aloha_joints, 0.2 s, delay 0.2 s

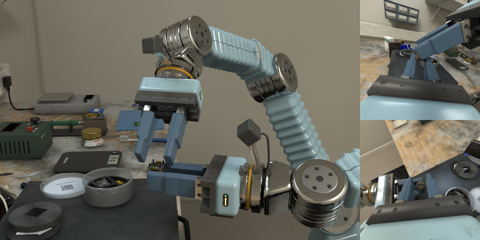R joints 41 7 50 73 -5 59 153, 579 -260 961, 68 35 -64, 45 -89 0, 33. L joints -52 38 -22 82 114 33 58, 577 -256 923, 45 -89 0, -89 -45 0, 24. Torso joints 241. Camera 968 149 1181, -70 -65 -29, -68 73 -1
[-0.914, 0.658, -0.384, 1.435, 1.988, 0.567, 1.020, 0.26, 0.710, 0.119, 0.876, 1.275, -0.085, 1.027, 2.672, 0.36, 0.241]

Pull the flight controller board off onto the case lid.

[-0.914, 0.658, -0.384, 1.435, 1.987, 0.568, 1.020, 0.14, 0.719, 0.114, 0.872, 1.293, -0.071, 1.012, 2.661, 0.13, 0.241]
